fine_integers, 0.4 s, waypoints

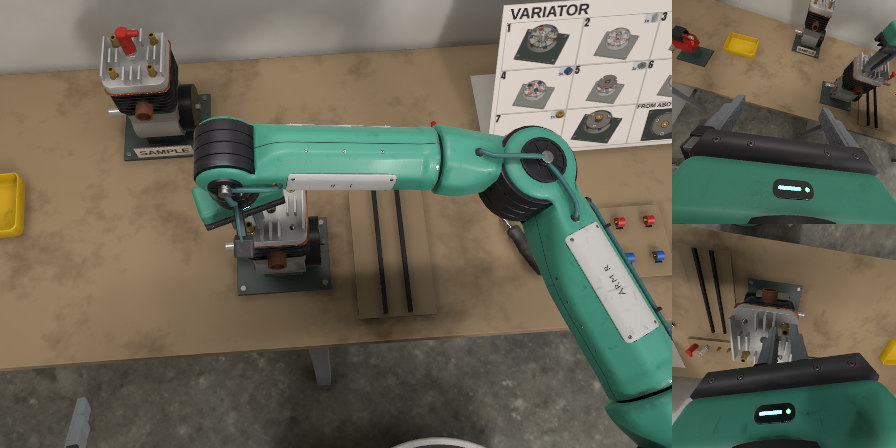R 663 9 249, 0 0 -100, 21 98 0, 17. L 546 351 363, 72 -29 -64, -38 -93 -1, 110. Base. Camera 305 87 1113, 31 -20 -93, -55 -83 -1
66297,865,24934,-3268,-31224,-23,1698,54575,35149,36265,26557,-5246,12563,11000,0,0,0

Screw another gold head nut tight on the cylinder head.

66340,897,24858,8580,-30235,69,0,54595,35173,36245,26556,-5244,12564,11000,0,3,3
